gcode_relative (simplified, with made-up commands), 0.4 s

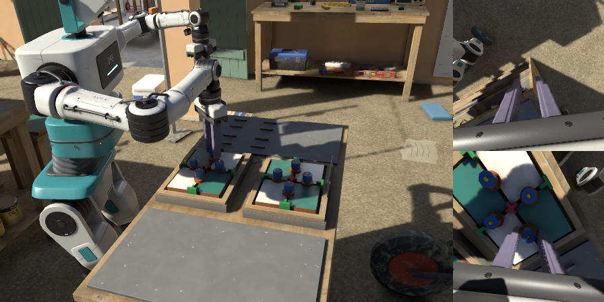R 445 -78 71, 0 1 -100, -52 85 1, 36. L 377 411 126, 0 0 -100, 60 80 0, 29. Camera 556 -1146 659, -6 87 -48, 100 4 -4

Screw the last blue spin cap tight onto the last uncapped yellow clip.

T1 G91 G1 X0.1 Y-0.4 Z0.1 A0.2 B-0.1 C11.2 S0.0
